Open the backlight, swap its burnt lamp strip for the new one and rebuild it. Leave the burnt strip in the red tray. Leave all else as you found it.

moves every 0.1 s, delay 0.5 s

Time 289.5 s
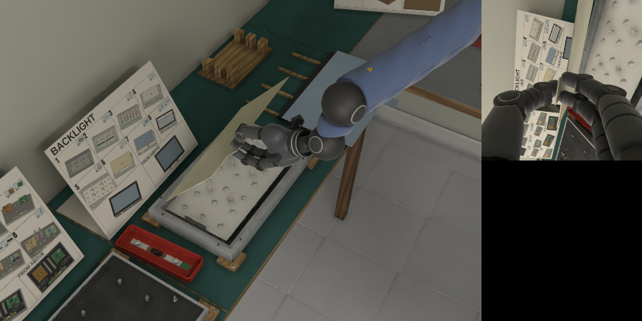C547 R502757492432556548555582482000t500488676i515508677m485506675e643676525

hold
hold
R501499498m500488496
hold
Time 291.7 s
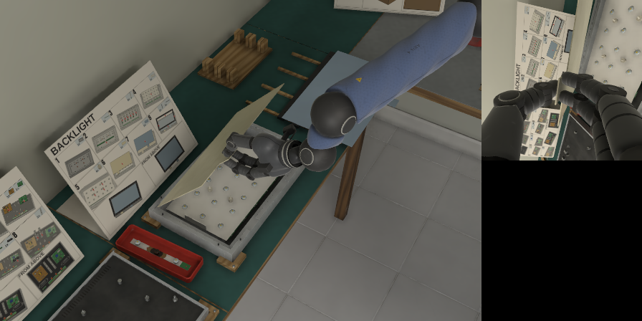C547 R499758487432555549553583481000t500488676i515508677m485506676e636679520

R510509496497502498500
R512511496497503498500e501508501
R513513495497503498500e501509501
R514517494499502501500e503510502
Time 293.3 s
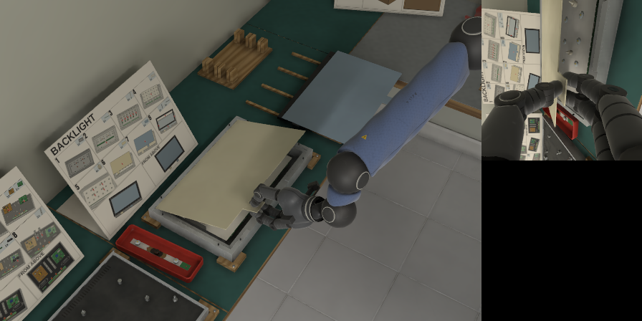C547 R515798478435557550548582470000t500492674i515510678m485509678e637701519

Rt500527483i500471485m500480490
hold
hold
R501499499499500499500t500514493i500485494m500490496
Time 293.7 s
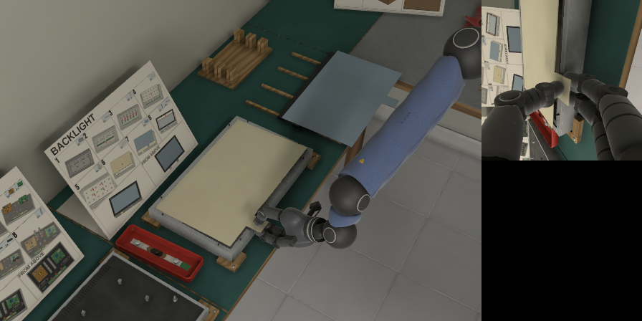C547 R517813477434556550548582470000t500492674i515511678m485510678e635705517

Rt500501500i500499500m500499500
Rt500499500i500501500m500501500
Rt500498500i500502500m500502500
Rt500497499i500503499m500503499
Rt500491501i500509499m500509499
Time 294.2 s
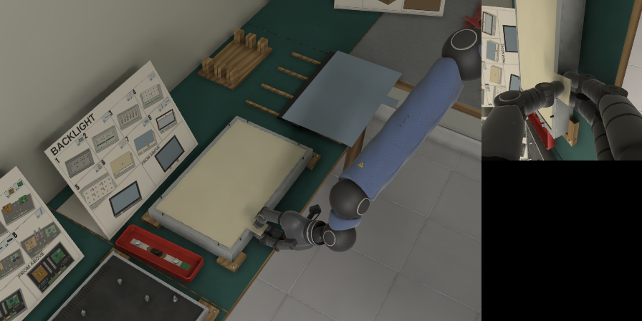C547 R517815477434556550548582470000t500492674i515511679m485510678e634705516

Rt500485502i500510499m500510499
Rt500486503i500507500
Rt500494502i500503500
Rm500501500
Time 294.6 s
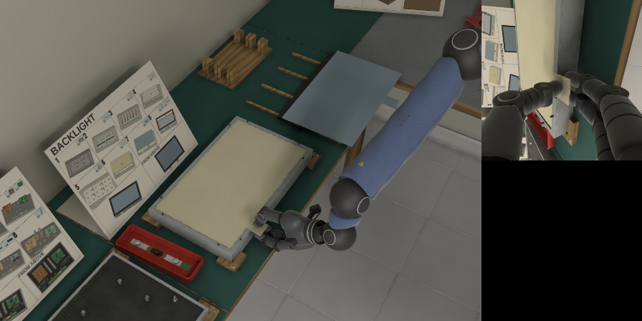C547 R517815477435557549549582469001t500490674i515514680m485513679e634705517

hold
hold
hold
hold
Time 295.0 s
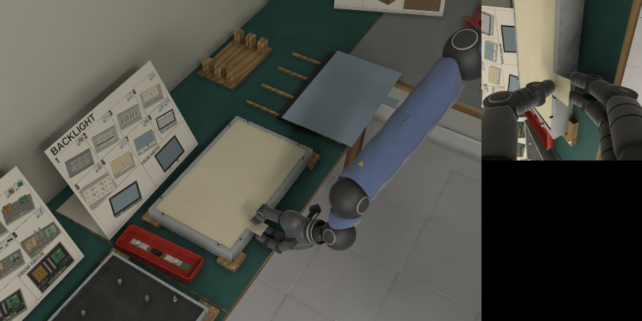C547 R517816477435558549549582469023t500477676i515522678m485522678e635705517

R506499495
R515499490
R527499491
R538499500
R544499516
R545499534e524460522
R542499545500499500500e527450523
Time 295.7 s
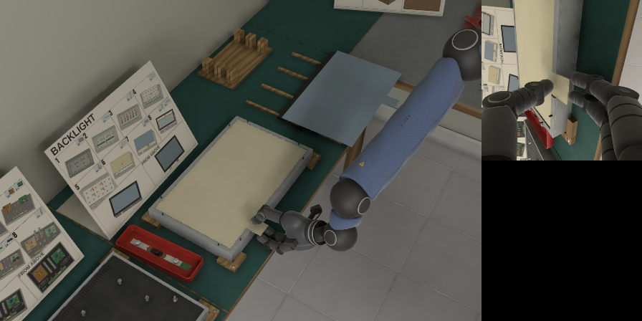C547 R519816476435558549549582469024t500476677i515523679m485523678e635705517

R542500549e545466528
R543501548499499500500e564488531
R544500550e564490527
R544499550500499501500e553482520
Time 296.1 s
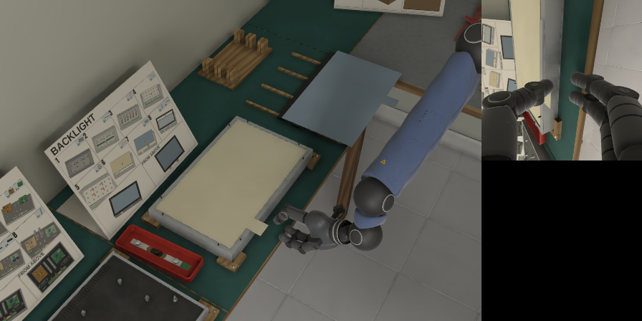C547 R534816479435557549549582469024t500476677i515523679m485523678e643705522

R542499548e544477514
R541500547500499501500e542481512
R542499548500499501500e551488512
R544501548
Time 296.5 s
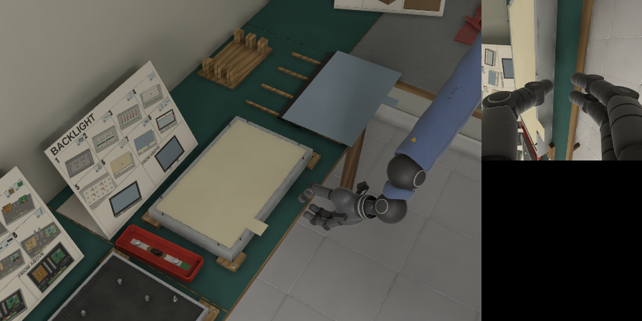C547 R552817499434558549549581469024t500476677i515523679m485523678e661692533

R544500548500499500500
R544499549
R543500548500499501500
R541500546500499501500
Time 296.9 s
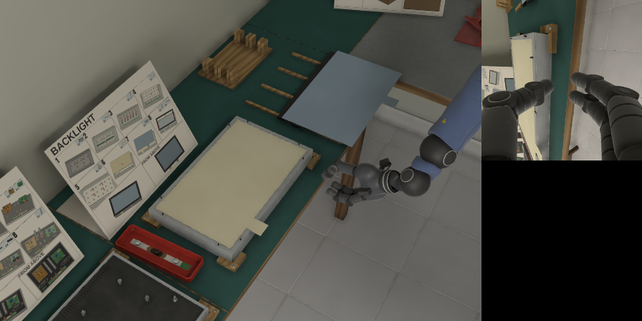C547 R570817520434558548549582469024t500476677i515523679m485523678e681683540

R540501546
R539500544499499500500e562510493
R540500545e567519489
R542500546500499501500e564518486
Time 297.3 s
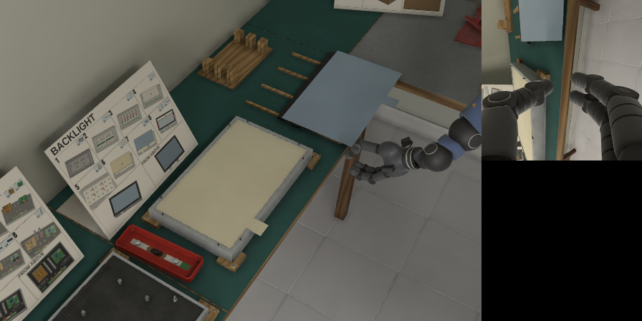C547 R588818540433558547549582470024t500476677i515523679m485523678e709683543

R543500547
R544499549
R541498547500499500500
R542500546
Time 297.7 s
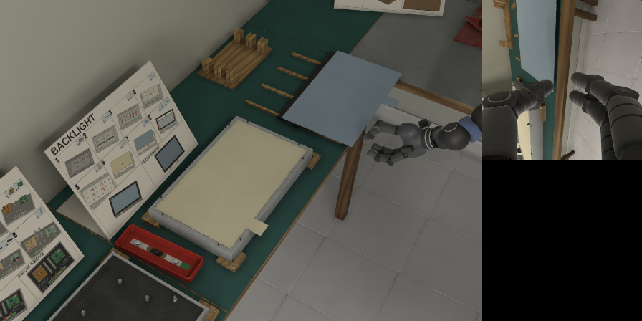C547 R605819559432558545549582469024t500476677i515523679m485523678e735686542

R539500543
R533500539500500501500e516505493
R516499531e507510496
R503498521500500500500
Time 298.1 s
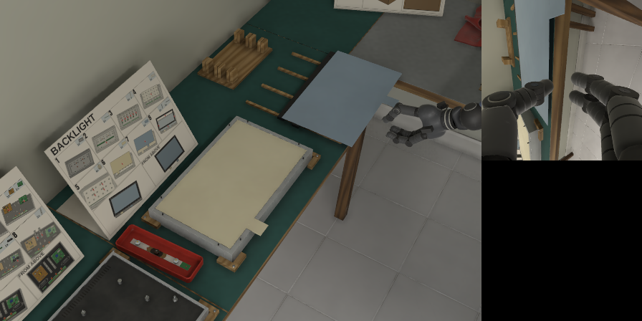C547 R622819580431557545549582470024t500476677i515523679m485523678e757690536

R497497510
hold
R500498498
R500498498500500500500
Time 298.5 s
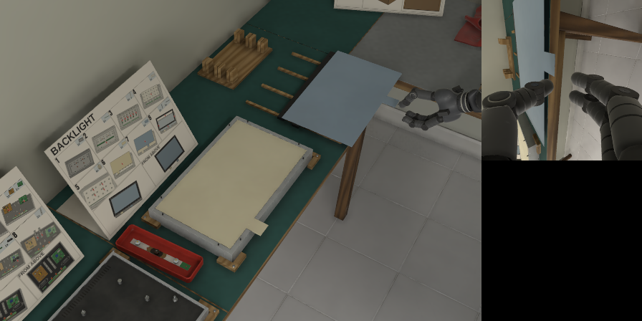C547 R637820597431557544549582470024t500476677i515523679m485523678e768690532

hold
hold
R500498499
hold
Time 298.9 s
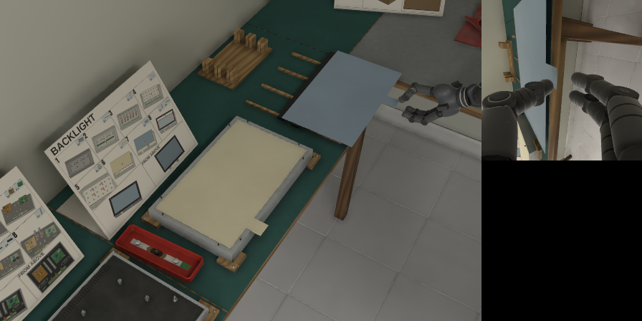C547 R637820602431557544549582470024t500476677i515523679m485523678e768692532

R500498499
hold
R500498499
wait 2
R495499502
R490501506
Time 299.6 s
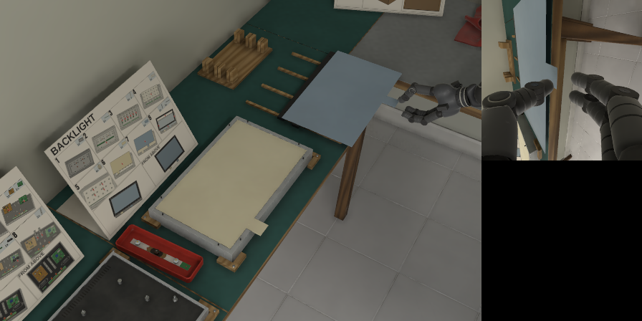C547 R637820601431557543549582470024t500476677i515523679m485523678e768692532

R486502509500499500500
R486501510
R486499508
R489498505
R494497503
hold
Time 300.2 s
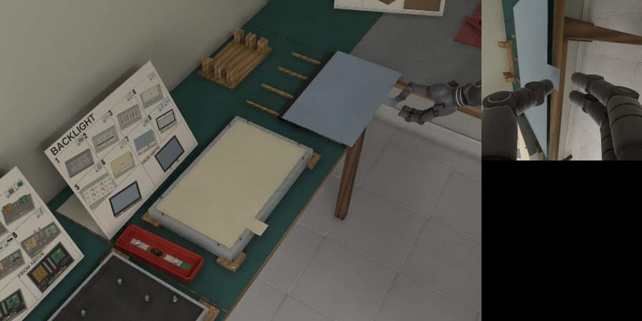C547 R634821603431557543549582470024t500476677i515523679m485523678e766692533

hold
hold
Rt500505500i500494500m500496500
hold
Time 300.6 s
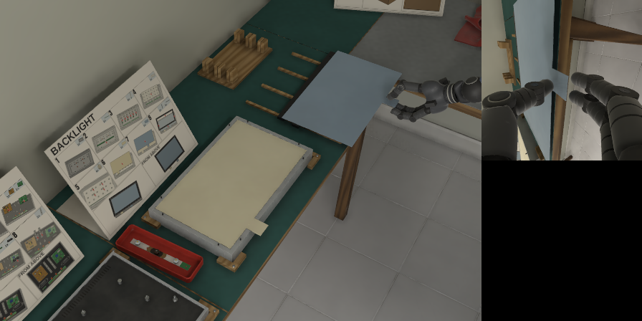C547 R629822607430557543549582470024t500476677i515523679m485523678e760694535

Rt500505500i500494500m500495501
Rt500505500i500494499m500495500
Rt500505500i500494500m500495500
Rt500505500i500494500m500494500
Rt500505500i500495500m500495500
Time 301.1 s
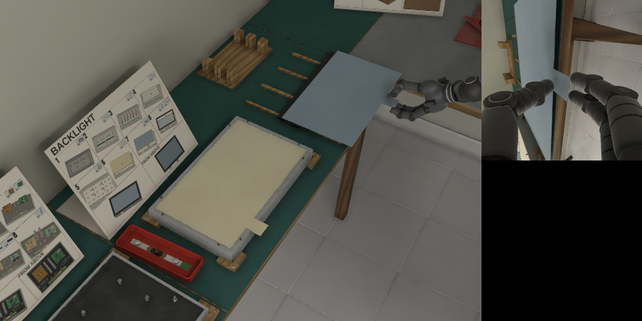C547 R628821607430557543549582470020t500478677i515521679m485521678e760694535

Rt500505500i500494500m500495500
Rt500501500i500499500m500494500
Rt500506497i500494497m500495498
Rt500518491i500485493m500487494
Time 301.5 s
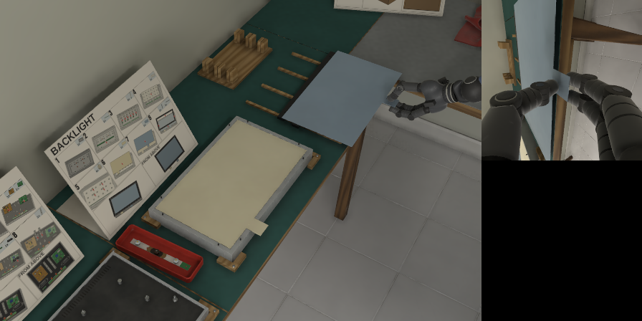C547 R628821607430558543549582470007t500484677i515514678m485515678e760694535

Rt500529484i500477489m500480489
Rt500531482i500475487m500477488
hold
Rm500477488
hold
R500494498
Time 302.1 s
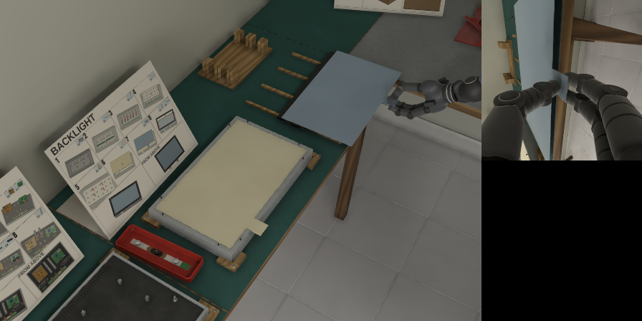C547 R628821607430557543549582470000t500488676i515510678m485510678e760694535

R500485498
R499472500
R496458501
R492449503
R488445506
R484447509
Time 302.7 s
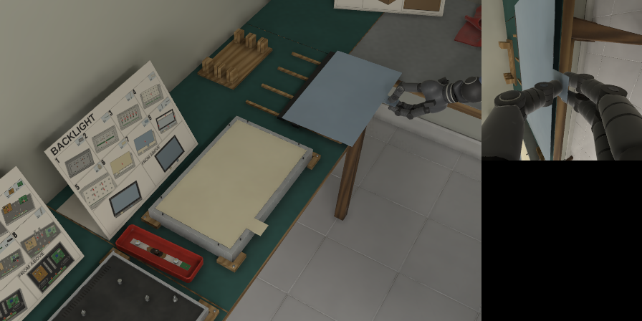C547 R628821607430557543549582470000t500490676i515509678m485509678e760694535

R481450510
R481455510
R485464508e493493504
R490473504500499500500i500479489m500480490
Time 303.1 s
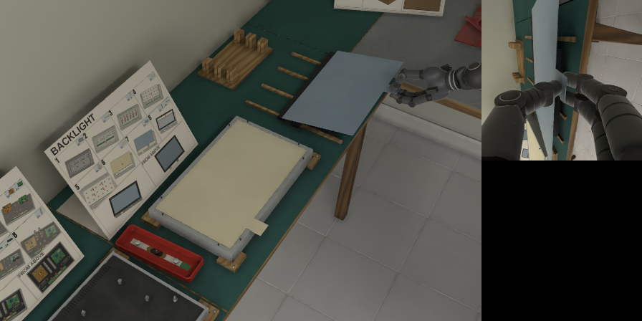C547 R627806608430557543549582470000t500490676i515508677m485508677e767690532

R496478501500499500500
R499478498
R498470495
R488467487
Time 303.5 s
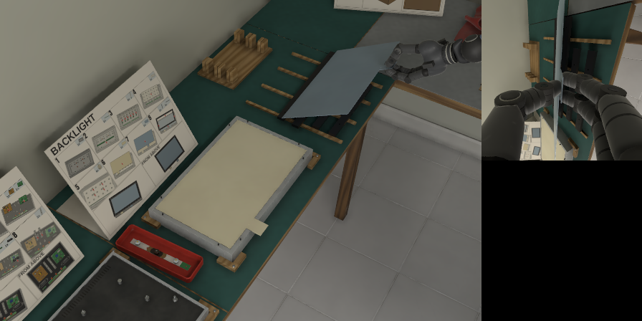C547 R620786612430557543549582470000t500490676i515507677m485507676e769686532

R477473474
R467483463
R463492458
R461497456e475497510
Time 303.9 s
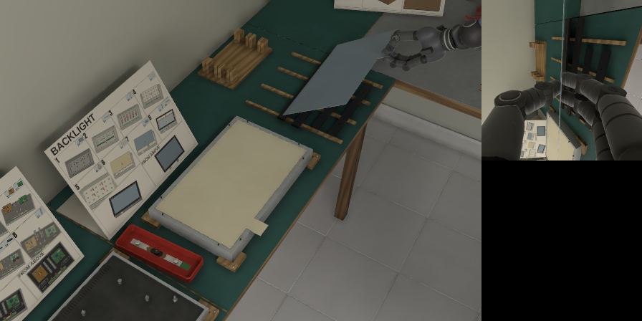C547 R617776614430558542550582470000t500490676i515507676m485507676e770684532

R463499457499500500500e473497510
R463498457e472497511
R463498456i500480490
R463497457
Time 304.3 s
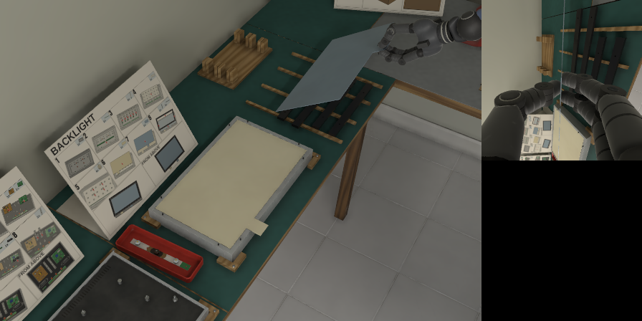C547 R609766605430558542550582471000t500490676i515507676m485507676e769683532

R462498456
R463499457e462497508
R462498456500500500500
R462497457
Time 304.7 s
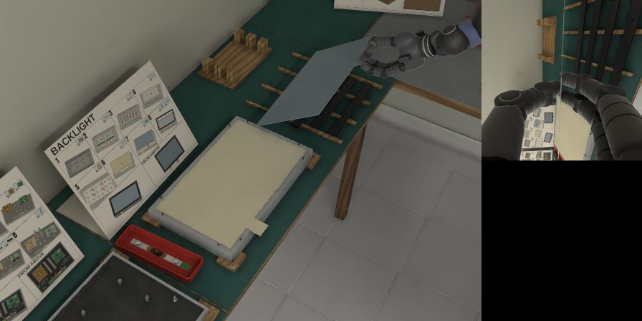C547 R593766587430558542550581470000t500490676i515507676m485507676e758682536

R462498456
R463498456
R463498457500501500500e451497503
R463499457
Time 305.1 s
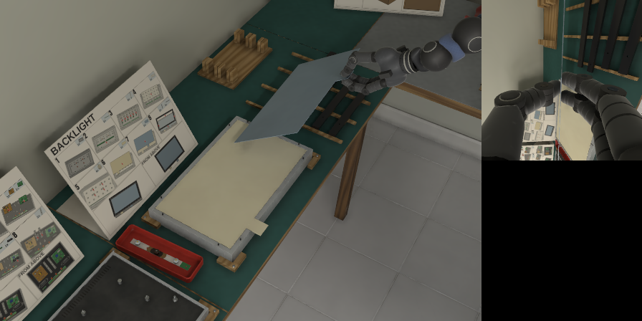C547 R577766570430558542550581470000t500490676i515507676m485507676e744681540

R463498457
R463498456
R463498457e447498496
R464498458
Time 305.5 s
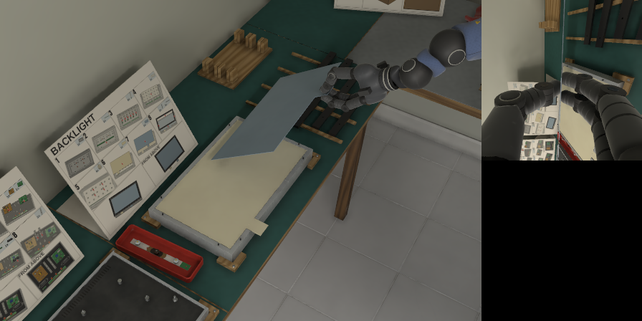C547 R562766553430558542550581470000t500490676i515507676m485507676e726681543

R466498460
R471498465
R478498473t500530482i500481491
R486498483
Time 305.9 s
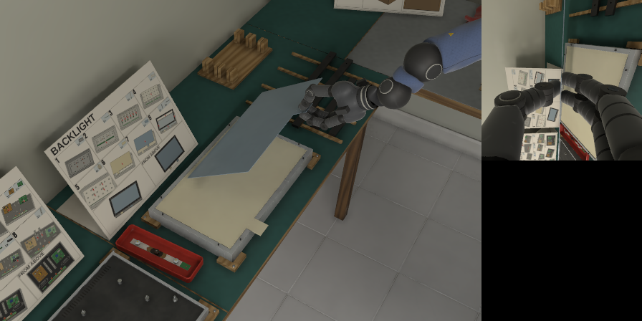C547 R546766536431558543550581469000t500490676i515507676m485507676e705680543

R493499490
R498500496
R500501498e499499499
hold
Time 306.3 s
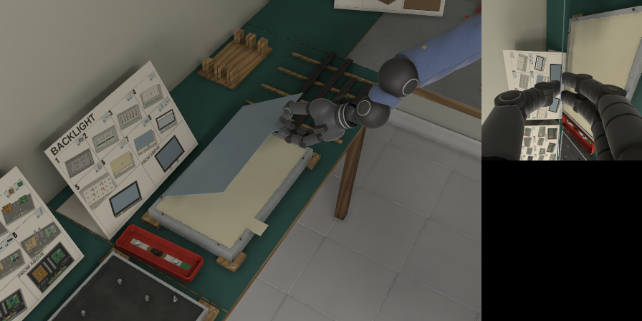C547 R531766520431558543550581470000t500490676i515507676m485507676e684680540

R500499498500500500500
hold
hold
R501498499
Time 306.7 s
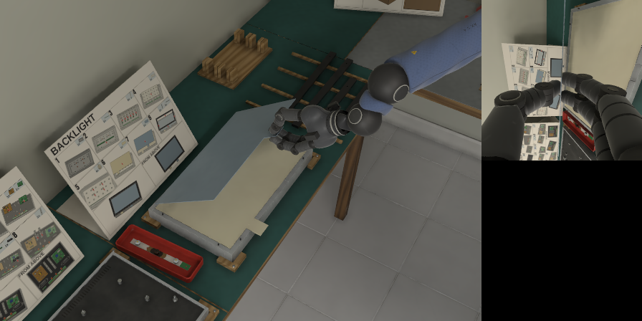C547 R527766516431558543549581469000t500490676i515507676m485507676e678681539

hold
hold
R501498498
hold
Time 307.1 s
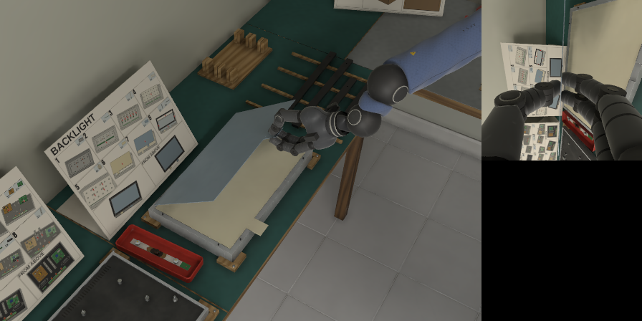C547 R527767515431558542550581469000t500490676i515507676m485507676e677680539

hold
hold
R501505498499501500500
R501511499498502500500
R501514499
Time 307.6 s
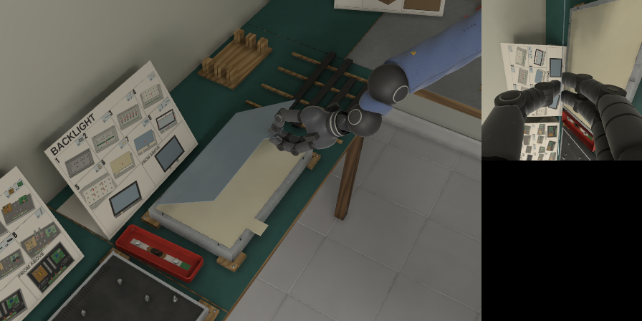C547 R527767516431558542550581469000t500490676i515507676m485507676e678680539

R501511499
R503510497
R504510496501500500500
R508512496502499501500
R511515496503499502500
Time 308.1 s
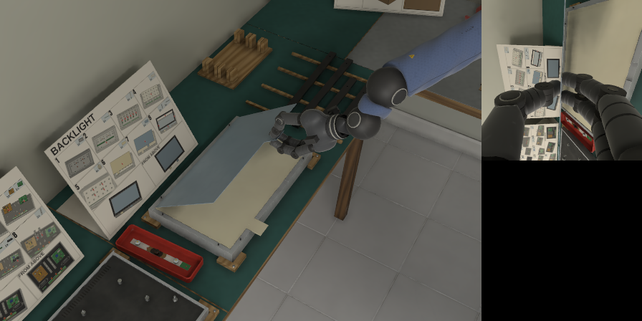C547 R528770516432559543549580467000t500490676i515507676m485507676e677682539

R513518497
R510518497e505507502
R508521496
R507523495
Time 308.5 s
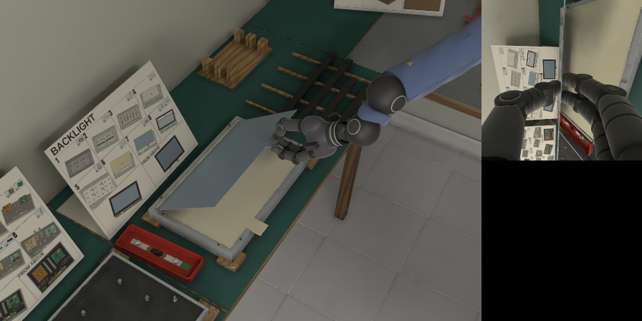C547 R529775515432559543549581467000t500490676i515507676m485507676e677684539

R509531492
R510537492
R509543493e496518498
R507543494e492517496
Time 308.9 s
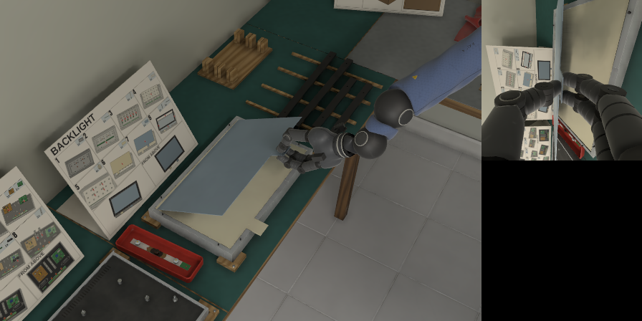C547 R533783514431557544548582470000t500490676i515507677m485507676e680688539

R505537497e493516496
R503531498e493514496
R501522499
R500514499i500477489
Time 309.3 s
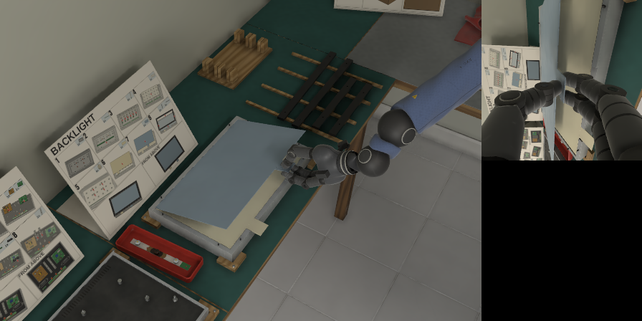C547 R537797511431557544548582469000t500490675i515508677m485508677e680694539

R501507500
hold
hold
R500499500
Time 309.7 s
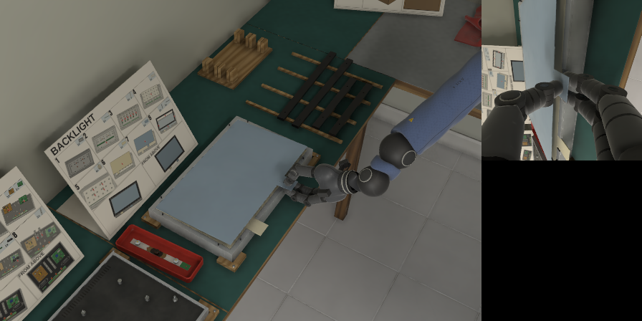C547 R538812510430557544548582470000t500491675i515509678m485510677e677700537

Rt500522488i500482492m500482492
Rt500508497i500494498m500494498
R500499499t500499500i500501500m500501500
Rt500498500i500502500m500502500
Rt500497499i500502499m500502499
R500499500500500499500t500496500i500503499m500503499
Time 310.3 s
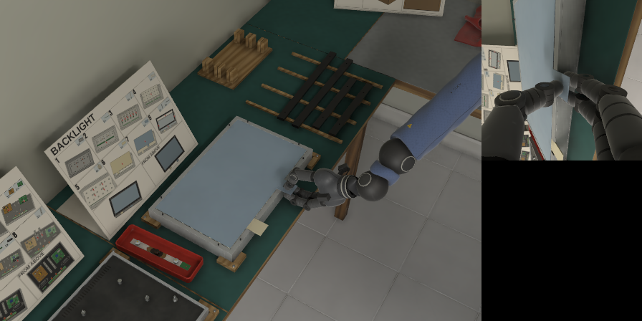C547 R538815510430557544548582470000t500491675i515510679m485510678e675702536

Rt500487501i500511499m500511499
Rt500485502i500510500m500509500
Rt500491501
Rt500498501
hold
R501498498
